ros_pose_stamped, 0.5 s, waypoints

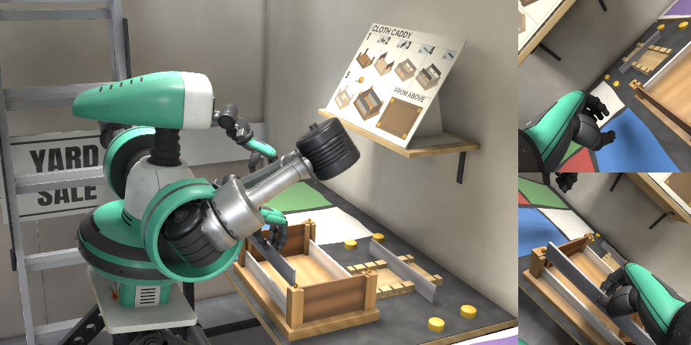R 318 45 966, 12 6 -99, 97 22 13, 0, tips 16 39 123, 21 55 125, 4 52 124, -12 49 121, -28 51 109. L 428 327 1028, 0 0 -100, -98 18 0, 30, tips 15 -25 125, 21 -70 126, 4 -70 125, -13 -69 121, -28 -72 109. Base. Camera -269 -1227 1660, 38 86 -34, 92 -40 2
right_pose: {position: {x: 0.3180, y: 0.0446, z: 0.9663}, orientation: {x: 0.622, y: 0.780, z: 0.060, w: 0.030}}
right_gripper: {position: 0.0000}
right_thumb: {thumb_x: 0.0162, thumb_y: 0.0394, thumb_z: 0.1231}
right_index: {index_x: 0.0209, index_y: 0.0551, index_z: 0.1255}
right_middle: {middle_x: 0.0039, middle_y: 0.0522, middle_z: 0.1244}
right_ring: {ring_x: -0.0119, ring_y: 0.0487, ring_z: 0.1213}
right_little: {little_x: -0.0277, little_y: 0.0515, little_z: 0.1093}
left_pose: {position: {x: 0.4281, y: 0.3273, z: 1.0283}, orientation: {x: -0.640, y: 0.769, z: 0.002, w: 0.001}}
left_gripper: {position: 0.0300}
left_thumb: {thumb_x: 0.0155, thumb_y: -0.0246, thumb_z: 0.1247}
left_index: {index_x: 0.0208, index_y: -0.0696, index_z: 0.1261}
left_middle: {middle_x: 0.0037, middle_y: -0.0695, middle_z: 0.1255}
left_ring: {ring_x: -0.0125, ring_y: -0.0695, ring_z: 0.1215}
left_little: {little_x: -0.0279, little_y: -0.0719, little_z: 0.1092}
base: {forward: 0.0000, left: 0.0000, turn_left: 0.000}

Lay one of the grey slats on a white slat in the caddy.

right_pose: {position: {x: 0.3177, y: 0.0441, z: 0.9539}, orientation: {x: 0.622, y: 0.780, z: 0.060, w: 0.030}}
right_thumb: {thumb_x: 0.0132, thumb_y: 0.0704, thumb_z: 0.1071}
right_index: {index_x: 0.0192, index_y: 0.0311, index_z: 0.1131}
right_middle: {middle_x: 0.0049, middle_y: 0.0452, middle_z: 0.1214}
right_ring: {ring_x: -0.0109, ring_y: 0.0427, ring_z: 0.1173}
right_little: {little_x: -0.0277, little_y: 0.0522, little_z: 0.1093}
left_pose: {position: {x: 0.4279, y: 0.3274, z: 1.0284}, orientation: {x: -0.640, y: 0.769, z: 0.002, w: 0.001}}
left_gripper: {position: 0.0304}
left_thumb: {thumb_x: 0.0155, thumb_y: -0.0248, thumb_z: 0.1247}
left_index: {index_x: 0.0207, index_y: -0.0697, index_z: 0.1261}
left_middle: {middle_x: 0.0037, middle_y: -0.0697, middle_z: 0.1255}
left_ring: {ring_x: -0.0125, ring_y: -0.0694, ring_z: 0.1214}
left_little: {little_x: -0.0279, little_y: -0.0711, little_z: 0.1094}
